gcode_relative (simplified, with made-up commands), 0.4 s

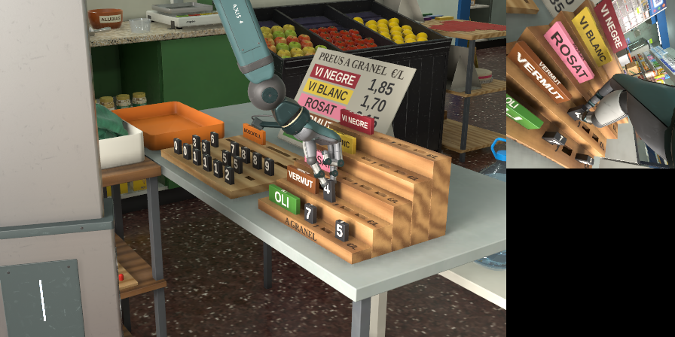R 31 -586 888, -26 -14 -95, 30 -95 6, 1, tips 16 34 125, 16 56 126, 6 45 63. Base. Camera -1323 -152 1398, 93 -18 -33, -20 -98 -1

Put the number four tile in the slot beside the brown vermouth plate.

G91 G1 X-3.4 Y-0.7 Z-7.7 A0.4 B0.5 C0.0 S0.0
